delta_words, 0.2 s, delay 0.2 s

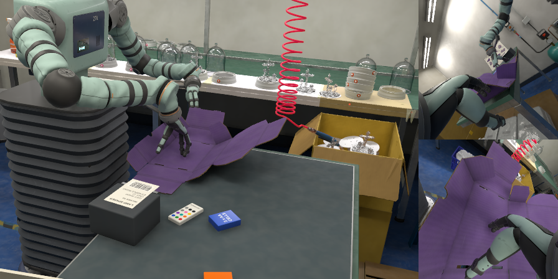R -94 558 1207, -24 95 -22, 72 32 62, 81, tips 13 -11 103, 18 89 104, 3 87 105. L -41 534 1516, 9 85 -52, -15 53 83, 54, tips 13 -6 105, 18 -73 105, 3 -73 105. Base. Camera 1416, 2 39 92, 100 -4 0

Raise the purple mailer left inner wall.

R left 3 down 5 near 1 tipleft 1t500500500i500500499m501503500 L left 2 up 8 near 7 tipaway 1 cw 2 open 1t500500500i500498500m500500500 B500500500
